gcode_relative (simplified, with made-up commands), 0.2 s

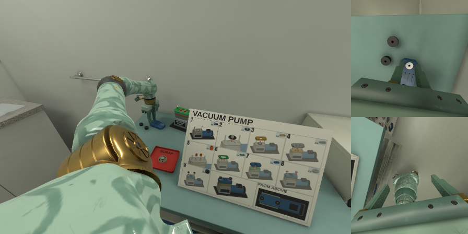R 448 -157 1022, 0 0 -100, 0 -100 0, 110. L 249 774 883, 0 1 -100, 80 60 0, 30. Base. Head 67 33. Camera 117 82 1354, 33 77 -55, 92 -39 0

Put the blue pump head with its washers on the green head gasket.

T2 G91 G1 X0.0 Y-0.7 Z2.6 A0.0 B0.0 C0.0 S69.9
